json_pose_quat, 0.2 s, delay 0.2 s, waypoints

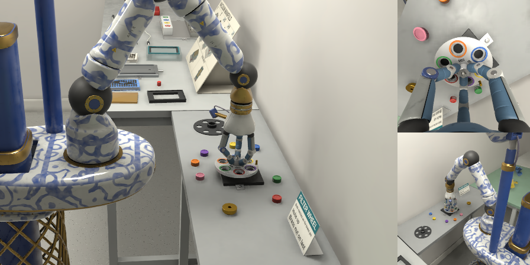R 460 -7 52, 0 0 -100, 97 26 0, 15, tips 0 -16 146, 13 8 147, -14 8 147. Base. Camera 161 -1380 817, 12 89 -44, 99 -12 4
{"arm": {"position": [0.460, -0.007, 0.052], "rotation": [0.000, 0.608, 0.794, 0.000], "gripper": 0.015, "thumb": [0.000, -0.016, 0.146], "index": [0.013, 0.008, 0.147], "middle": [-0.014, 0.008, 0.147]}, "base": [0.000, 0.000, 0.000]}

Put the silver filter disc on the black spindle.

{"arm": {"position": [0.460, -0.007, 0.049], "rotation": [0.001, 0.605, 0.796, -0.001], "gripper": 0.001, "thumb": [0.000, -0.012, 0.144], "index": [0.007, 0.005, 0.144], "middle": [-0.008, 0.005, 0.144]}}
